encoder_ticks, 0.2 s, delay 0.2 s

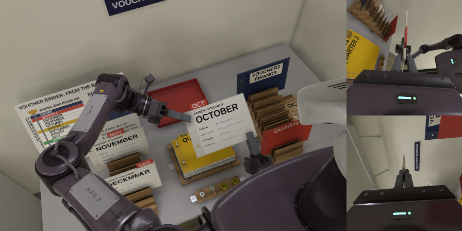R joints -20 16 -47 91 67 52 -65, 384 -120 240, 82 1 58, 58 1 -82, 4. L joints 81 35 -94 69 -69 67 -109, 482 58 309, -47 -82 -33, -57 0 82, 16. Torso joints 830. Base. Camera 6 198 1034, 56 -12 -82, -33 -94 -9
1823,2234,1511,3088,2809,2634,1307,4,2973,2445,977,2828,1263,2811,804,16,830,0,0,2048

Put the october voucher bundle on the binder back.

1823,2233,1511,3087,2810,2636,1309,0,2989,2442,953,2813,1257,2832,789,16,830,0,0,2048
